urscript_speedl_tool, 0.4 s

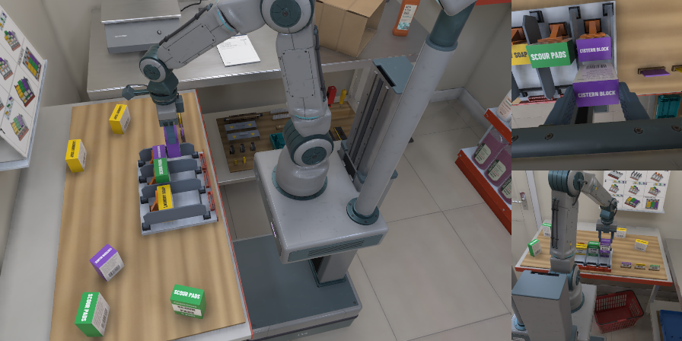R -210 744 759, 0 100 0, -24 0 97, 55. Base. Camera 918, 3 77 64, 100 -4 0

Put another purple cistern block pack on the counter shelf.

speedl(in_tool([0.008, 0.000, 0.128, 0.00, 0.00, 0.00]), a=5)
rq_move(151)
set_base([0.000, 0.000, 0.000])
